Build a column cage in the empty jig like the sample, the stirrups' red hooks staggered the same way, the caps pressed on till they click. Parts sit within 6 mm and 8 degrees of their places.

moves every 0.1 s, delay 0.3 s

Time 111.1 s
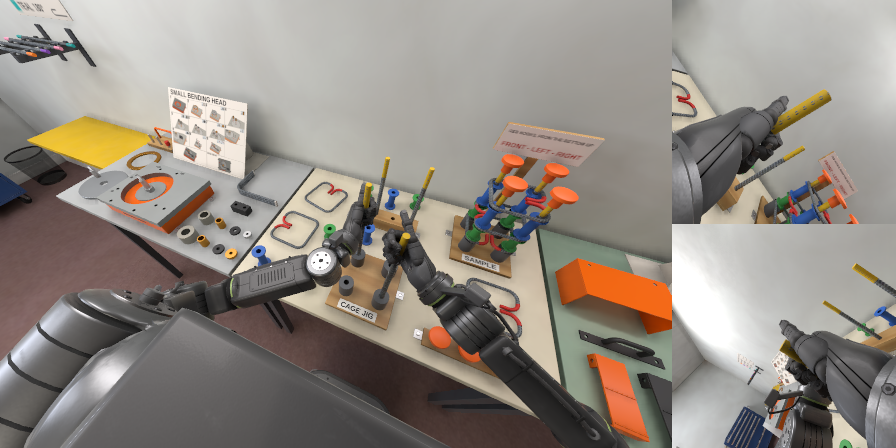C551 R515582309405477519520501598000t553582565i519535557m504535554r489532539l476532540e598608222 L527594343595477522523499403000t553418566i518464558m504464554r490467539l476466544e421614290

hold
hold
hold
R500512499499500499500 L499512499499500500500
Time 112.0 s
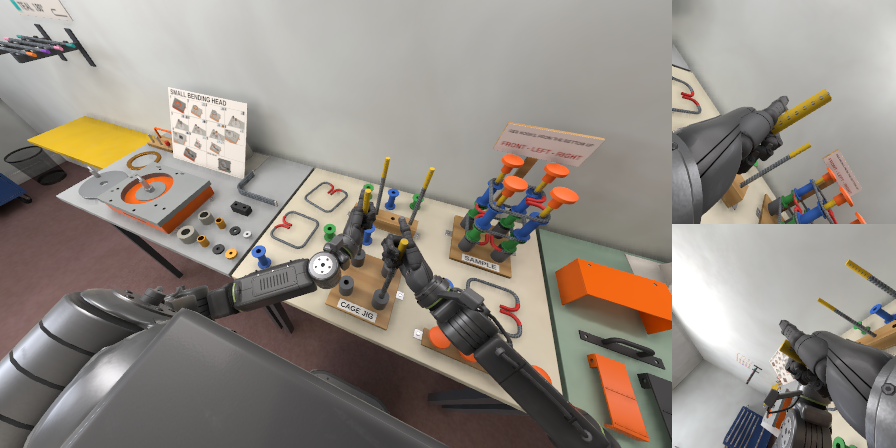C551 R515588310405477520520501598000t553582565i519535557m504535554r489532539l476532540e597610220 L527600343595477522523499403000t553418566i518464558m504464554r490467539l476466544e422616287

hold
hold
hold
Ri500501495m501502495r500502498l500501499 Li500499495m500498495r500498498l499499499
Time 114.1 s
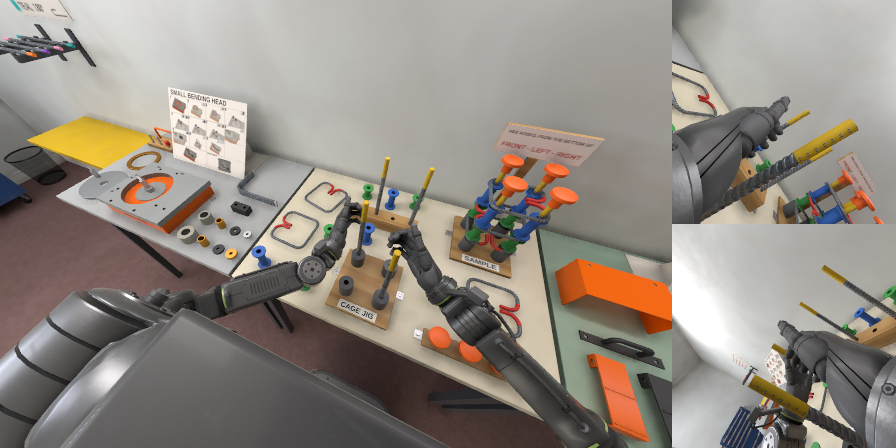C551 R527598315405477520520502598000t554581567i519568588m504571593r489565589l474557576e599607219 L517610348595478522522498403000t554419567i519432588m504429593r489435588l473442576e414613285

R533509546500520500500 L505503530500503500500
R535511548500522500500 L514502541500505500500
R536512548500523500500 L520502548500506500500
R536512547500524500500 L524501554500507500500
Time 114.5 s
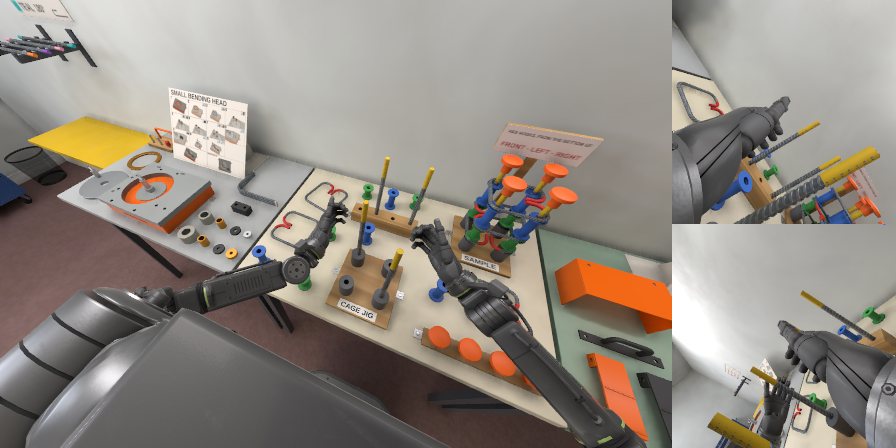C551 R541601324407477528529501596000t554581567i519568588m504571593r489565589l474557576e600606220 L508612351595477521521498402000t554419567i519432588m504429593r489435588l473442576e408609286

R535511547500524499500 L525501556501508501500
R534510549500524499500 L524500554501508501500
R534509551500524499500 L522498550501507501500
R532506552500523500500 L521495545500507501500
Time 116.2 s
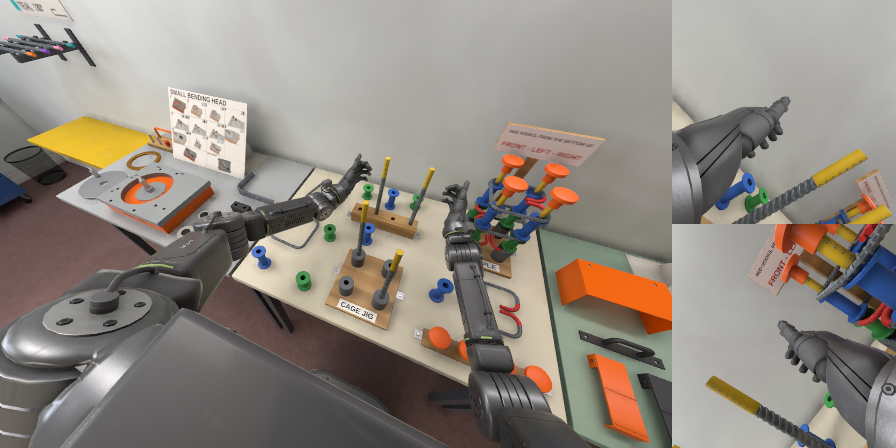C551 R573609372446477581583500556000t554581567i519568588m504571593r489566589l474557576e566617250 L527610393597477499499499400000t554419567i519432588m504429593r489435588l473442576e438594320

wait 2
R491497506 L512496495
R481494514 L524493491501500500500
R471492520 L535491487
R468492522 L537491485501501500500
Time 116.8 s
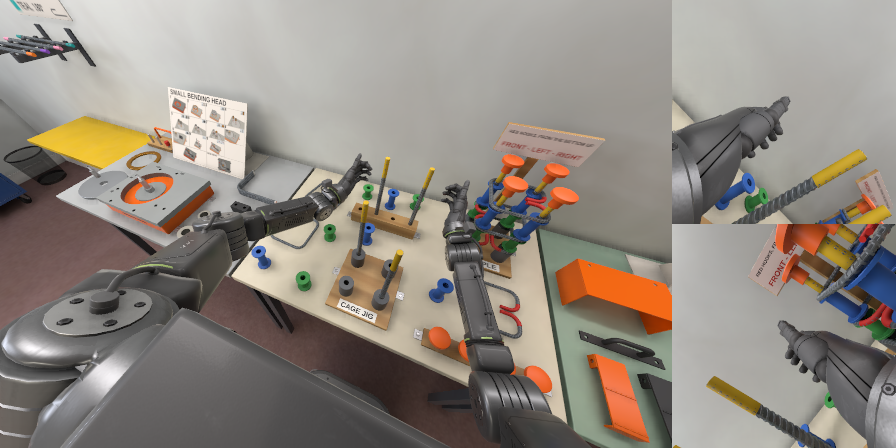C551 R573608371446478581583500556000t554581567i519568588m504571593r489566589l474557576e566617250 L527610393597477500499499400000t554419567i519432588m504429593r489435588l473442576e438594320

R468492518 L533491483
R470492512 L528492481
R473494505 L521494480
R477495501 L516495480e505509494
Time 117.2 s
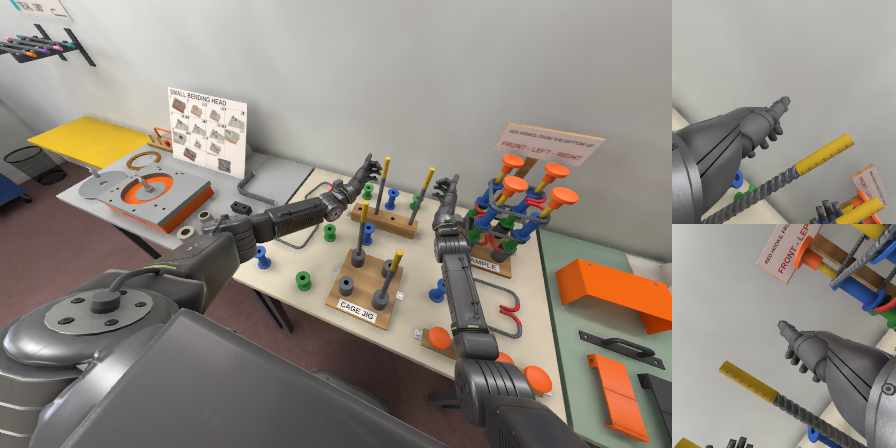C551 R565607377446477581583500556000t554581567i519568588m504571593r489566589l474557576e560615255 L537608390597477499499500400000t554419567i519432588m504429593r489435588l473442576e443596319

R485497499 L509497486
L505497492
hold
L501499498
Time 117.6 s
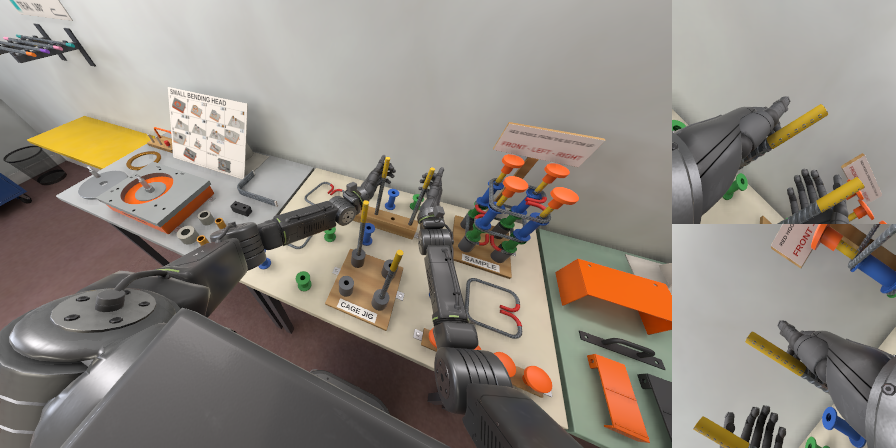C551 R556604381446477581583500556000t554581567i519568588m504571593r489566589l474557576e552614259 L545606384597477498498500400000t554419567i519432588m504429593r489435588l473442576e446600316

hold
hold
Ri500497499m500497499r500497499l500498499 Li500503499m500503499r500503499l500503499
Ri500489494m500488494r500489494l501491494 Li500511494m500512494r500511494l501509495
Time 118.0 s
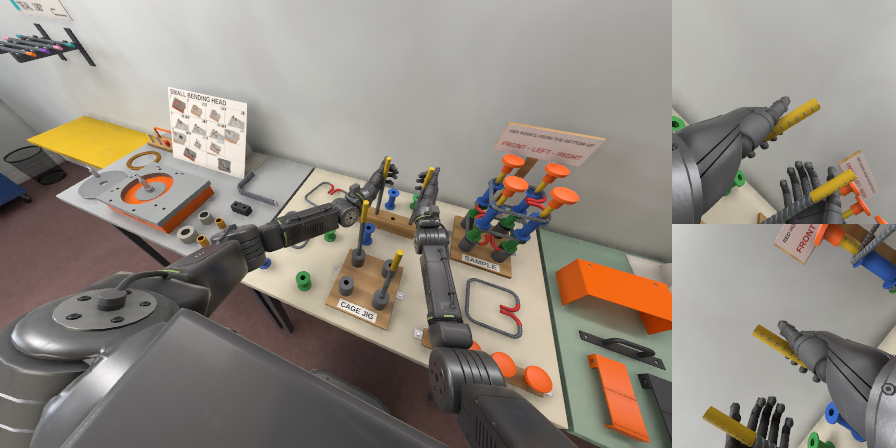C551 R554604381446478581583500556000t554581567i519568588m504571593r489566589l474557576e551614259 L546606383597477498498500400000t554419567i519432588m504429593r489435588l473442576e446600316

Rm500488494r501489493 Lm500512494r500511493l501509494
Ri500490493m500489493r501490493l501492494 Li500510493m500511493r500510493l501508494
Ri499492492m500491492r501491492l501494493 Li500508492m500510492r501509492l501507493
Ri499492492m500492491r500492491l501494493 Li500508492m500509491r501508491l501506493
Ri500493492m500492491r500493491l501495493 Li500507492m500507491r500507491l501505493
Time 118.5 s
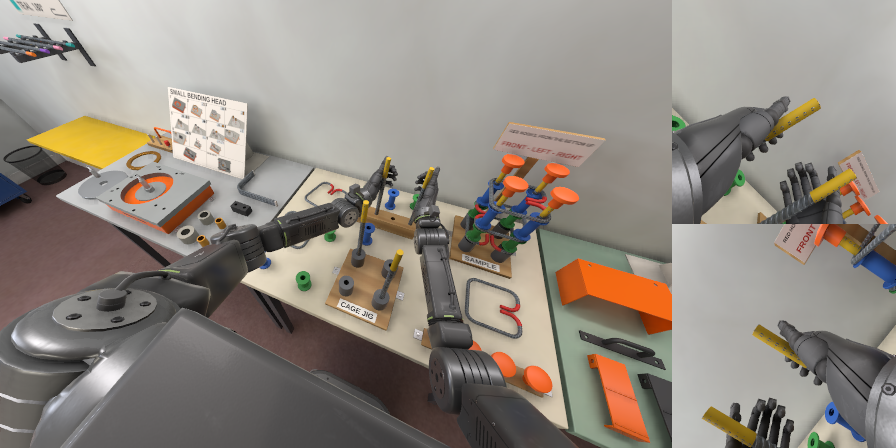C551 R554604381446478581583500556000t554581567i519559583m504561588r489557584l474550572e551614259 L546606383597477498498500400000t554419567i519441584m504439588r489444583l474449572e446600316

Ri500495492m500494491r500495491l500496492 Li500505492m500506491r500505491l500504492
Ri500495491m500494490r500495491l500497492 Li500505491m500505490r500505491l500503492
Ri500495491m500494490r500495490l500497492 Li499505491m500506490r500505490l500503492
Ri500495491m500494490r500495490l500497492 Li500505491m500506490r500505490l500503492
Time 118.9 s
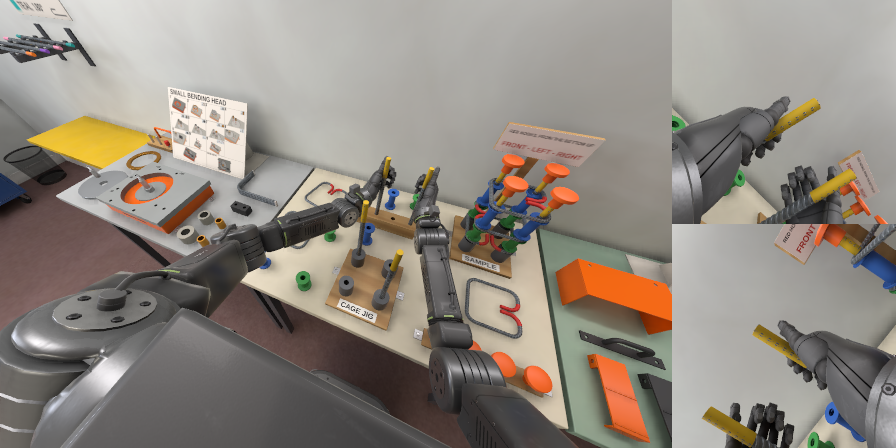C551 R554604381446478581583500556000t554581567i519549574m504551578r490547573l475543563e551614259 L546606383597477498498500400000t554419567i519451574m504450578r490453573l475457564e446600316

Ri500499498m500495490r500496490l500497492 Lm500505490r500504490l500503492
Rm500500499r499500500l500500501 Li500500499m501500500r500499500l501500500
Ri500500499m500500499r500500499l500501500 Li500500499m500500499r500500499l501500500
Rm500500498r500500499l500500499 Li500500498m500500498r500500499l500500499
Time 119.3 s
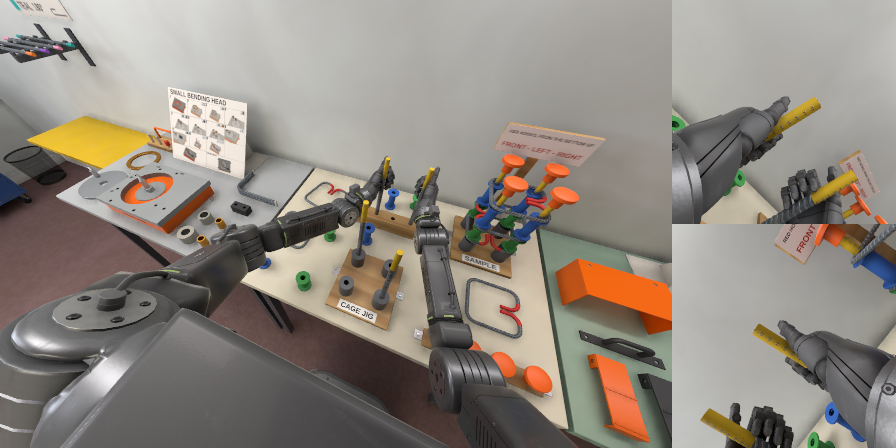C551 R554604381446478581583500556000t554581567i519543564m504543566r490541562l475539554e551614259 L546606383597477498498500400000t554419567i519457564m504456566r490460561l475461554e446600316

Ri500499497m500500497l500500499 Lm500500497r500500498l499500499
Ri500499496m500500496r500500497l500500499 Li500501496m500500496r500500497l499500499
Rm500500496r500500497l500500499 Lm500500496r500500497l500500499
Ri500499496m500500495r500500496l500500498 Li500501495m500500495r500500496l500500498
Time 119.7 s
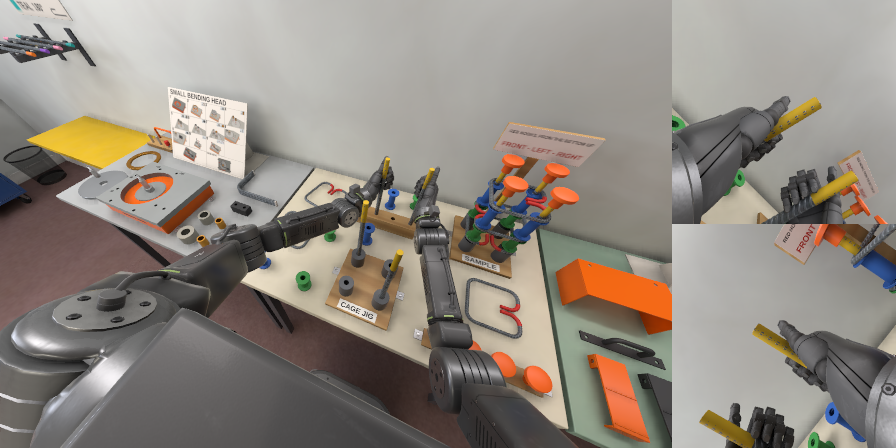C551 R554604381446477581583500556000t554581567i519543564m504542562r490539558l476538552e551614259 L546606383597477498498500400000t554419567i519458563m504458562r490460558l476462552e446600316

R500492498i500499495 L500490498
R500482498m500500495r500500496l500500498 L500477498m500500495r500500496l500500498
R500470498 L498461497i500501495
R499461497i501499495r500500496l500500498 L496451495l500500498
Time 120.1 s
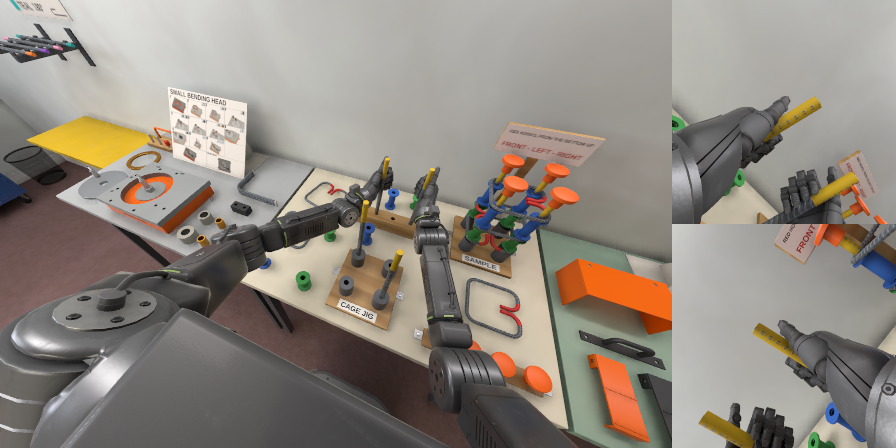C551 R554604381446477581583500556000t554581566i519542562m504541559r490539555l476537551e551614259 L546606383597477498498500400000t554419566i519459562m504458559r490461555l476463551e446600316

R498460495500499499500m500500495 L489449488501503501500m500500495r500500496
R497465493500498499500 L480452479501506501500
R494475489500496499500r500501496l500500498 L470458471501508501500l500500498
R491483486500494500500m500500495 L464464465501510500500i501501495m500500495r500499496
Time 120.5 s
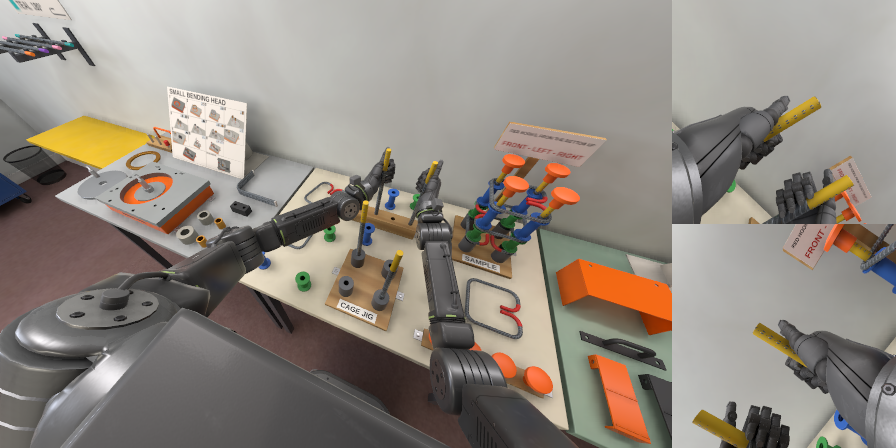C551 R554597381446477581583500556000t554581566i519541561m504541557r490538553l476537549e551614258 L545596382597477499498500400000t554419566i518460560m504459557r490462553l476463550e444602314

R488487482500493500500r500501496e526503489 L461468460501511500500
R486489479500491500500i500500495r500501496l500500498e529502488 L459472457501511500500r500499496l500500498
R485490478500491499500e530501488 L459478452500512500500i500500495m500499495
R484490478500490500500i500500495m500501495r500501496 L460481449500512500500r500499496
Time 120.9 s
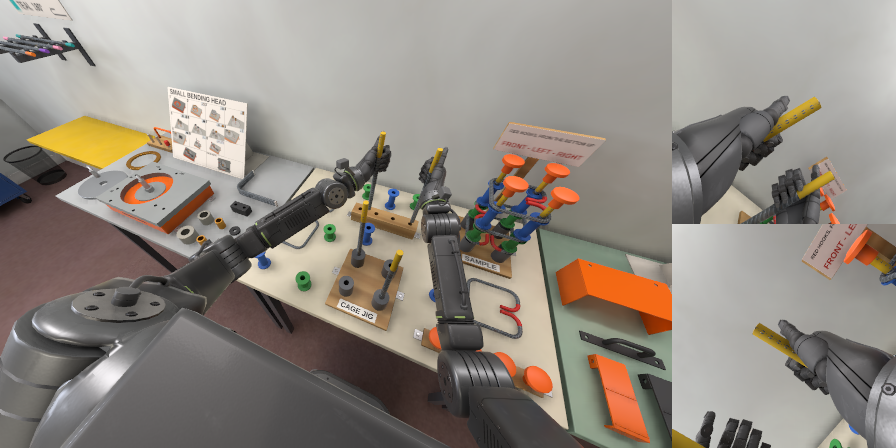C551 R552588378443477579581500559000t554581566i519540560m504540557r490537552l476536548e555614257 L537582375597477491491500400000t554419566i518460560m504460557r490463552l476464548e435604310

R481490475500489500500i500500495 L462486446500512500500m500499495
R476490470500487500500r500501496l500500498 L465490444500512500500l500500498
R472492465500486499500i500500495 L471495442500513500500
R469493461500485499500 L478499440500513500500m500499495r500499496
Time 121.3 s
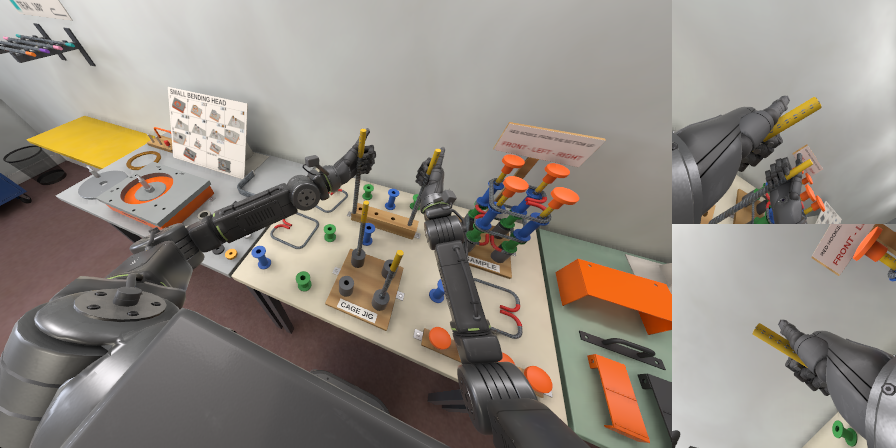C551 R547585372436477573575500566000t554581566i519539560m504539556r490536551l476536547e564616253 L523575361595477479479501402000t554419566i519461560m504461556r490464552l476464547e413592310

R468497458500485500500m500501495r500501496 L486503440500512500500i500500495
R468500457500486500500 L494505442500512500500l500499498
R469503458500487500500l500501498 L503508442500511500500
R472505460501489499500r500501496 L511510442501511500500m500499495r500499496
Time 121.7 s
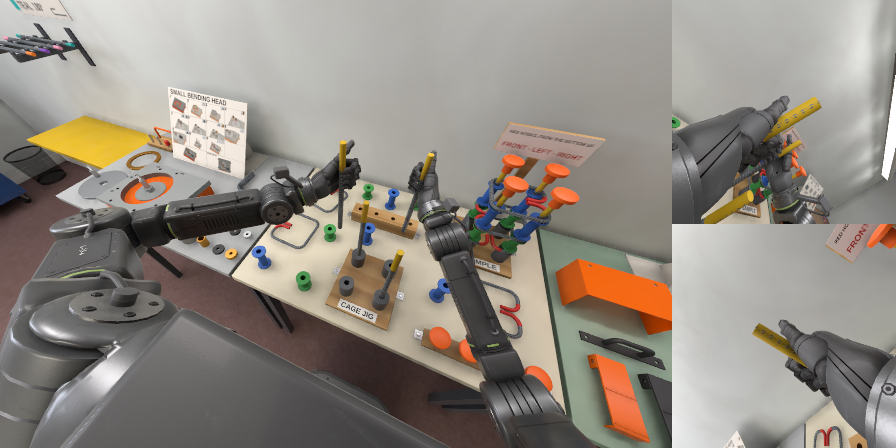C551 R538582361426477563565500576000t554581566i518539559m504539556r490536551l476535546e572616247 L512573343592477467467501406000t554419566i519462559m504461556r490464551l476465547e397576306

R477505466501491499500m500501495 L515511448501509500500i501500495l500499498
R482504472501493499500l500501498 L516510457500508500500
R489502481i501500495 L511506472m500498494r499498496
R494501489500497500500m500502494r500502496 L507503484i500499494l500499498
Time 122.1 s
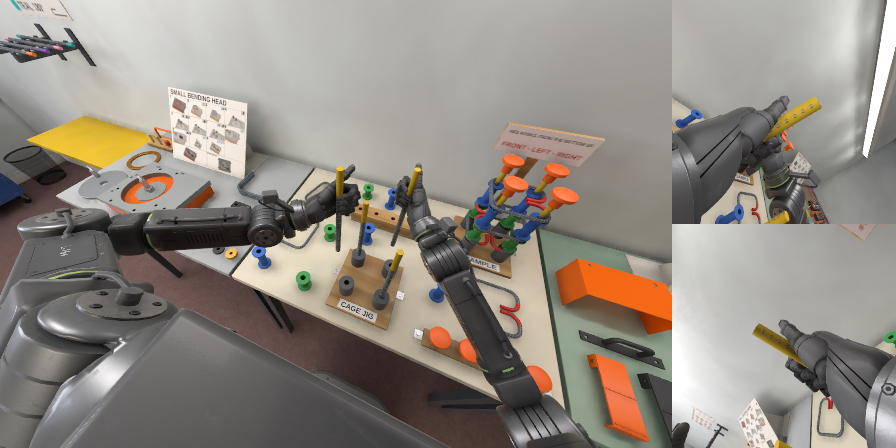C551 R527583348418477552553500585000t554582566i518538559m504538556r490535550l476535546e577617240 L511575324587477457456501410000t554419566i518462559m504462556r490465551l476465546e393574303

Rl500501498
Ri500501494 Lm500498494r500498496
Rm501502494r500502496 Ll500499498
Li501499494
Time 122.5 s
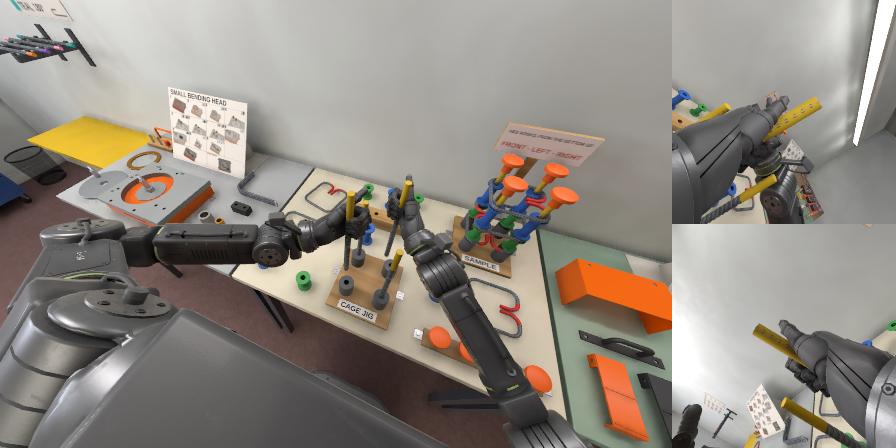C551 R522584341415477547548500588000t554582566i519537559m504537555r490534550l476534545e577619236 L515578313584477451450501413000t554418566i519463559m504462555r490465550l476466546e395579302

Ri500501494 Lr500498496
Rm500502494l500501498
Rr500502496 Li500499494m500498494
Ri501501494 L501500498
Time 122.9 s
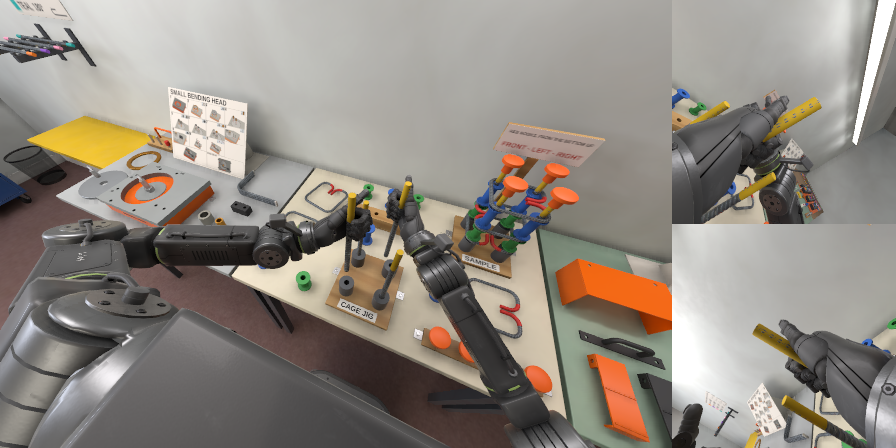C551 R522584340414477546547500588000t554582565i518537559m504537555r490534549l476534545e578618235 L515578313584477451450501414000t554418566i518463559m504463555r490465550l476466545e395580302

Lr500498496
hold
Ri500501494r500502496
Rm500502494 L500499499
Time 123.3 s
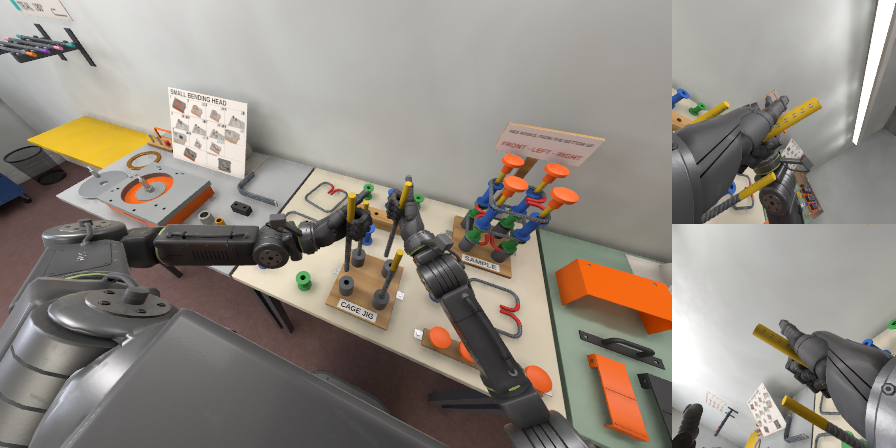C551 R522584341414477546547500588000t554582565i518537558m504537555r490534549l476534544e578618236 L515578313584477451450501414000t554418566i518463558m504463555r490466550l476466545e395580302

hold
R502500497 L500503498
R506505492r500502496 L501514496
R511510487 L501526494
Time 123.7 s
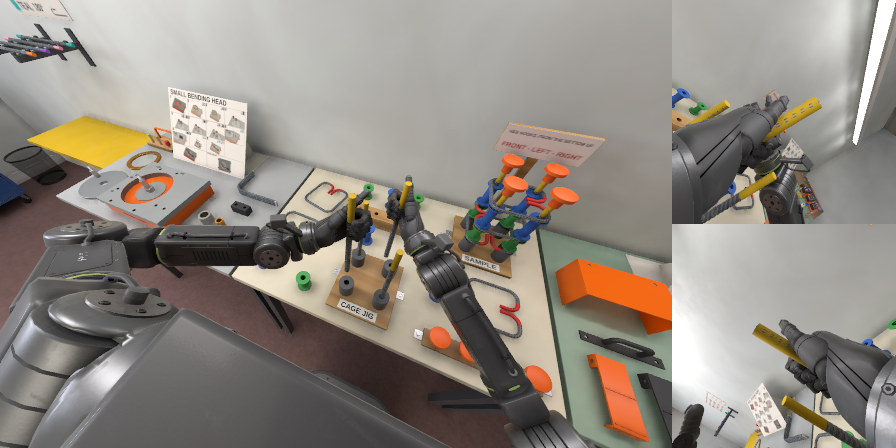C551 R522584341414477546547500588000t554582565i518536558m504536555r490534549l476534544e578618236 L515578313584477451449501414000t554418566i518463558m504463555r490466550l476466545e395580302

R513512484500500500500 L501533493499500501500
R512511485500500501500l499501498 L501531492
R508507490r500502496 L501521494
hold
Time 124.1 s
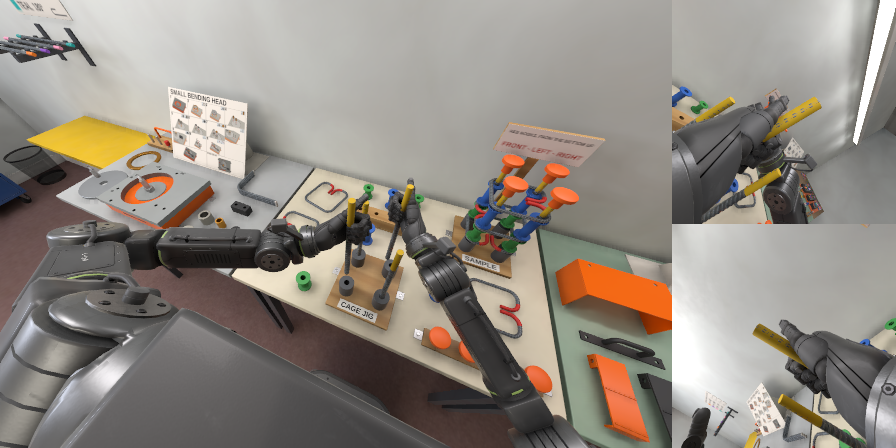C551 R523586339414477546547500588000t554582565i518536558m504536554r490533548l476533544e579619233 L516582312584477451450501414000t554418566i518463558m504463555r490466550l476466545e396581302

Rl500501498
Ri501501494r500502496
hold
hold
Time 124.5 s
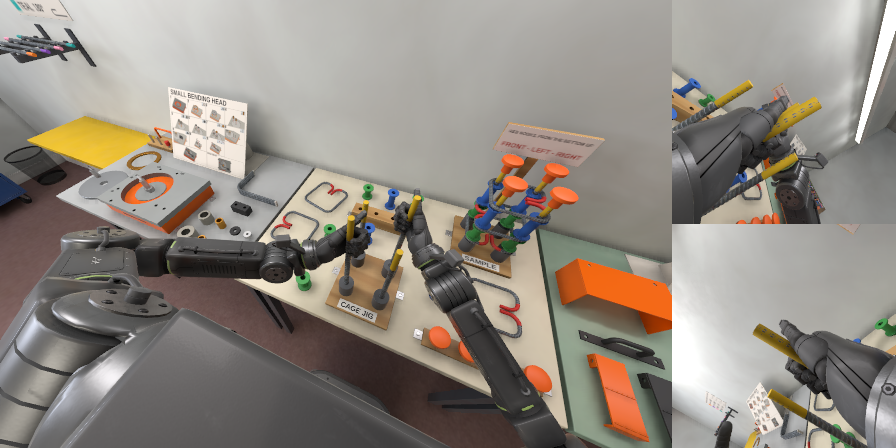C551 R526589336415476546547500588000t553582565i518536558m504536554r490533548l476533544e581619229 L516591311584476451450499414000t554418566i518463558m504463555r490466550l476466545e397584302

Rr499503496l500501498
R500500498 L501500498
R501503499 L502503499
R501506499r500503496 L502506500
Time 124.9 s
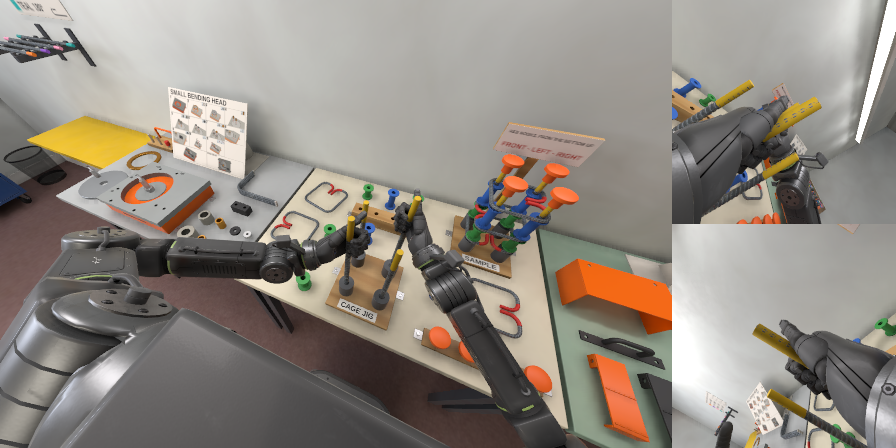C551 R526589336415476546547500588000t553582565i519535558m504536554r490532547l476533543e581619228 L516591311584476451449499414000t554418566i518463558m504463555r490466550l476466545e397584301

R501507499m500503494 L501508500
R500507499 L500507499
Rr500503496
hold
hold
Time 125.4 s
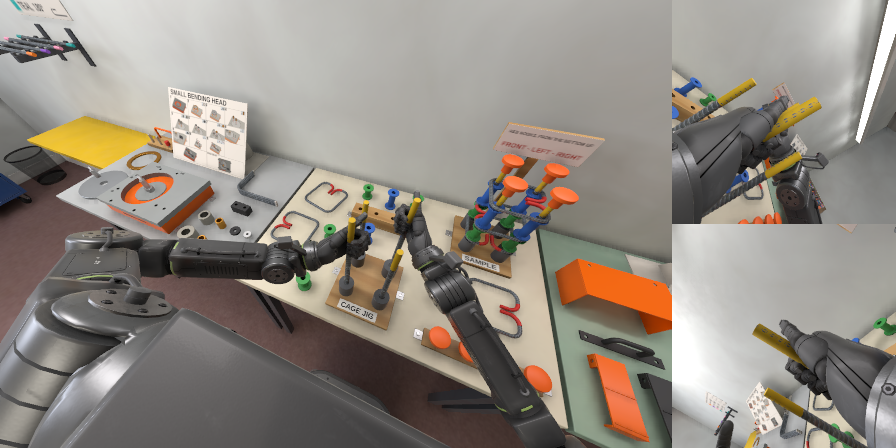C551 R527591336415476546547500588000t553582565i519535557m504535554r490532547l476532543e580619228 L516593311584477451449499414000t554418566i518463558m504463555r490466550l476466545e398585302

Rr500503496l500502498
hold
hold
R500508498r500503496 L501508499
